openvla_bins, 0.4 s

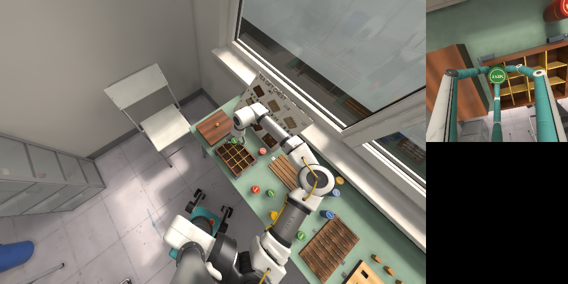R 137 -8 917, 0 36 93, -14 93 -35, 40, tips 0 -26 199, 23 14 199, -22 14 199. Base. Camera 906, 0 -36 -93

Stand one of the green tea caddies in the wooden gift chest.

128 128 128 128 128 128 70 128 122 129 134 131 129 121 131 129 128 128 128
